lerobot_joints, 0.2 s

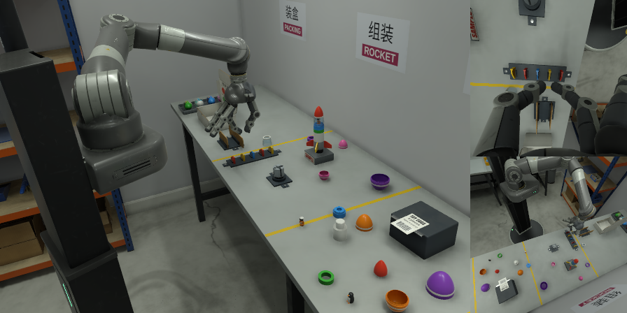R joints -65 76 -72 95 49 86 147, 597 183 145, -4 -4 -100, -96 29 3, 9, tips 0 -17 176, 30 125 157, 0 15 178, -30 125 157. Torso joints 871. Camera -237 -929 742, 51 73 -46, 78 -61 -10
{"j1.pos": -64.6, "j2.pos": 75.8, "j3.pos": -71.9, "j4.pos": 95.4, "j5.pos": 48.6, "j6.pos": 85.9, "j7.pos": 146.7, "grip.pos": 6, "thumb_x.pos": 0.0, "thumb_y.pos": -17.2, "thumb_z.pos": 175.9, "index_x.pos": 30.3, "index_y.pos": 125.0, "index_z.pos": 156.7, "middle_x.pos": 0.0, "middle_y.pos": 14.6, "middle_z.pos": 178.0, "ring_x.pos": -30.3, "ring_y.pos": 125.0, "ring_z.pos": 156.7, "t1.pos": 871.1}

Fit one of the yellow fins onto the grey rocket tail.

{"j1.pos": -64.2, "j2.pos": 77.5, "j3.pos": -69.9, "j4.pos": 94.5, "j5.pos": 53.1, "j6.pos": 84.4, "j7.pos": 147.4, "grip.pos": 6, "thumb_x.pos": 0.0, "thumb_y.pos": -17.2, "thumb_z.pos": 176.2, "index_x.pos": 30.3, "index_y.pos": 125.3, "index_z.pos": 156.8, "middle_x.pos": 0.0, "middle_y.pos": 15.4, "middle_z.pos": 178.7, "ring_x.pos": -30.3, "ring_y.pos": 125.3, "ring_z.pos": 156.8, "t1.pos": 871.1}
